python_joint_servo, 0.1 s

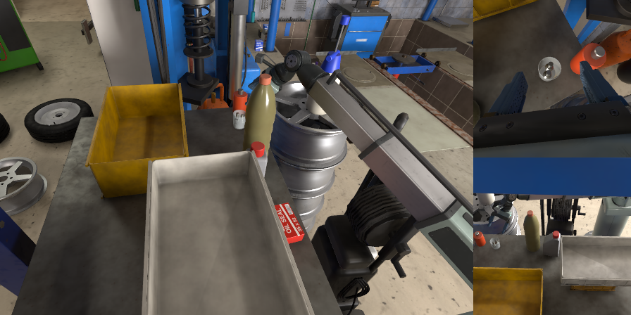R joints 65 108 199 221 19 -71 129, 530 -882 159, 52 -40 -75, -32 -91 26, 80. Camera 788 -35 679, -18 -70 -69, -98 20 5
arm.servo_j([1.139, 1.884, 0.199, 0.221, 0.328, -1.243, 2.245])
arm.gripper.move(0.080)

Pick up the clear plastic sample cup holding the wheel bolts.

arm.servo_j([1.146, 1.854, 0.192, 0.213, 0.389, -1.150, 2.348])
